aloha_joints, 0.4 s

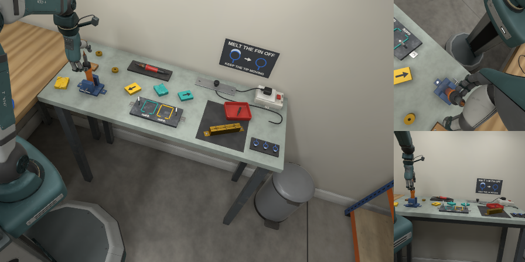R joints -30 18 101 61 -171, 503 234 156, 57 21 -80, -75 -28 -60, 57, tips 15 13 124, 24 85 125, 6 85 126. Torso joints 533. Base. Camera 23 -530 860, 55 27 -79, 59 -79 14
[-0.526, 0.313, 1.758, 1.067, -2.976, 0.60, 0.015, 0.013, 0.124, 0.024, 0.085, 0.125, 0.006, 0.085, 0.126, 0.533, 0.000, 0.000, 0.000]

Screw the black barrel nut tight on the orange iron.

[-0.525, 0.315, 1.756, 1.068, -2.982, 0.38, 0.015, 0.018, 0.124, 0.023, 0.079, 0.125, 0.006, 0.080, 0.125, 0.533, 0.000, 0.000, 0.000]
